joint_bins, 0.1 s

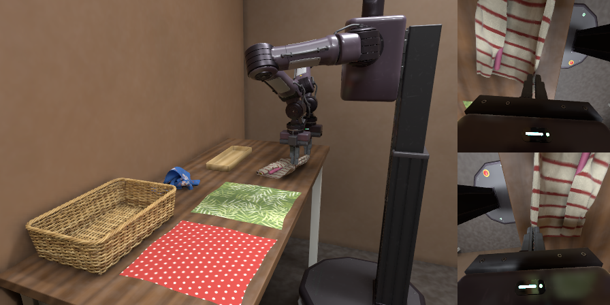R joints 82 25 -117 124 -67 -22 98, 267 -71 70, 0 2 -100, 100 -4 0, 2. L joints 84 27 -117 122 -65 -20 89, 291 80 72, 0 -2 -100, -100 4 0, 5. Torso joints 779. Base. Camera 28 1334 489, 38 -88 -29, -92 -39 -3

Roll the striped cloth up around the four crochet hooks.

131 129 131 131 125 130 132 7 131 130 131 130 126 132 126 11 128 128 128 128
